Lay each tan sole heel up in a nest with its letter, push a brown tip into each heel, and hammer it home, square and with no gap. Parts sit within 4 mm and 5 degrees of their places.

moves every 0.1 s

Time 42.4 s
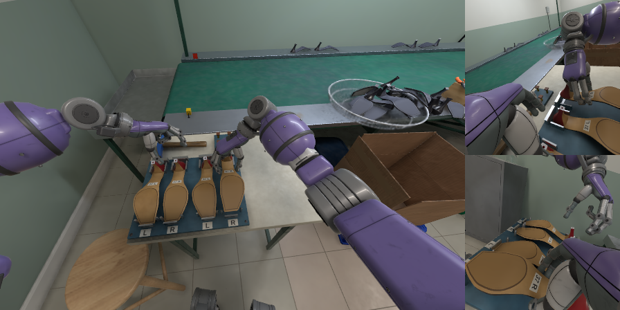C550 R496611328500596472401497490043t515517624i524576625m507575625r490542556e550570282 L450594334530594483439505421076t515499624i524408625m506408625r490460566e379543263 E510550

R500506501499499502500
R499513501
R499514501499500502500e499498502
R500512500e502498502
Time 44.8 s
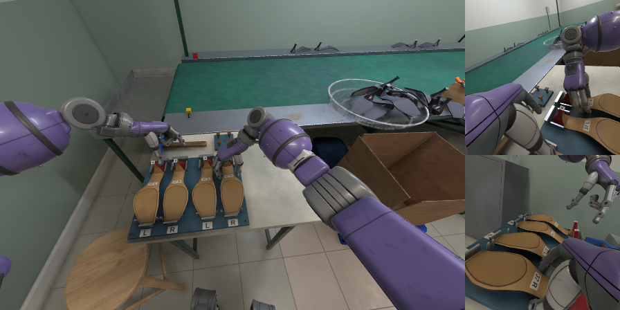C550 R495620328498595470401494489045t515516624i524577625m506575625r490543556e549570282 L450594334530594483439505421051t515498627i515409626m506456575r490460566e379543263 E510550

R500488500t500498500i500502500m500502500 Li500508499
R500475500t500495500i500506500m500506500r500499501 Lt500497498i500511500
R502464500t500489500i500511500m500512500r500499505 Lt500493499i500512500
R505459500501502500500t500491500i500509500r500499505 Lt500490500i500512500
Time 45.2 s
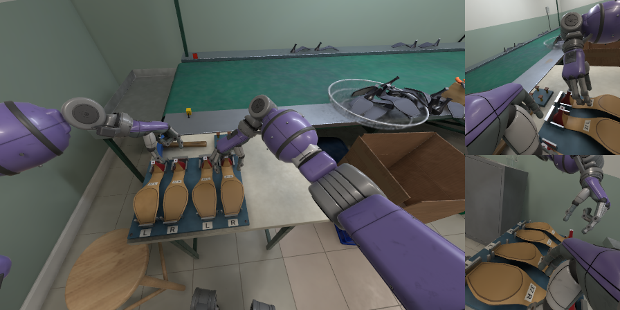C550 R496608328498596471401494490061t515509624i524585626m506584625r490542559e551568283 L451594334530594483439505421039t515492624i515421626m506456575r490460566e379543263 E510550

R514461500504507499500r500499505 Lt500489500i500505500
R524467500507512499500r500499505 Lt500489500i500505500
R531476499508515499500r500499505 Lt500495500i500501500
R532483499508515499500i499500500e540506483 Lt500499499i500507499m500500499
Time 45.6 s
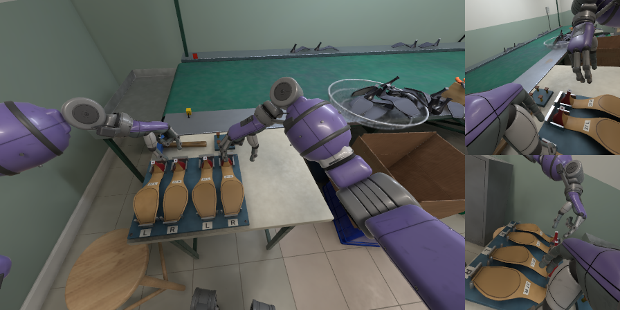C550 R506595329495598482400496508068t515505624i524588625m506588625r490541565e565570279 L450594334530594483439505421025t515481625i515426625m506456574r490460566e379543263 E510550

R532488500509516499500 Lt499500500i500502500m500500499
R532490501509516499500 Lt500499500m499500500
R532490500508516498500 Lt500494500i500503500m500500499r500500499
R532490500509516498500 Lt500498500i500499500m500500501r500500501
